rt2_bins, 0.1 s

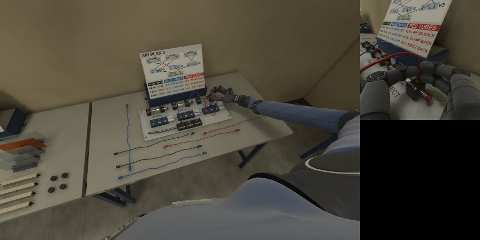R 848 -480 68, 76 63 -18, 64 -76 4, 3, tips 0 -15 159, 15 9 160, -15 12 161. Base. Head -16 53. Camera 124 -30 831, 57 -17 -80, -28 -96 0

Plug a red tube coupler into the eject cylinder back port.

0 128 128 126 127 128 128 255 128 128 128 128 128 127 128 128 128 128 128 128 128 128
